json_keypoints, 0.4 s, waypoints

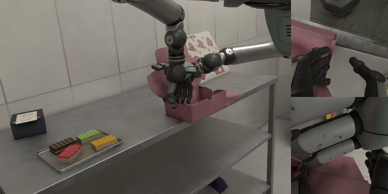R 537 131 947, 34 92 -20, 6 20 98, 117, tips 0 -66 146, 23 70 147, 0 69 147, -23 70 147. L 450 139 890, 4 -1 -100, -19 98 -1, 43, tips 0 32 145, 23 -31 147, 0 -28 145, -23 -30 146. Base. Camera -222 851 1214, 74 -61 -29, -66 -75 -10
{"right": {"points": [496.6, 20.4, 971.3, 533.2, 117.2, 879.6, 541.1, 144.1, 1014.0], "thumb": [0.0, -65.5, 146.0], "index": [23.0, 69.9, 146.6], "middle": [0.0, 69.4, 146.8], "ring": [-23.0, 69.8, 147.0]}, "left": {"points": [445.3, 139.9, 1009.4, 443.9, 169.7, 889.0, 455.7, 108.2, 890.0], "thumb": [0.0, 32.2, 144.9], "index": [23.0, -31.2, 146.7], "middle": [0.0, -28.1, 144.8], "ring": [-23.0, -29.8, 145.7]}, "base": [0.0, 0.0, 0.000]}

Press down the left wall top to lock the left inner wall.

{"right": {"points": [496.9, 18.9, 956.5, 532.4, 114.9, 860.2, 542.1, 143.5, 1003.1], "thumb": [0.0, -86.3, 137.1], "index": [23.0, 69.9, 146.5], "middle": [0.0, 69.8, 146.7], "ring": [-23.0, 70.1, 146.9]}, "left": {"points": [446.7, 141.1, 993.4, 443.6, 175.3, 873.4, 456.6, 108.2, 873.5], "thumb": [0.0, 32.5, 144.7], "index": [23.0, -31.5, 146.7], "middle": [0.0, -33.7, 147.9], "ring": [-23.0, -31.7, 146.7]}, "base": [-0.1, 0.0, 0.000]}
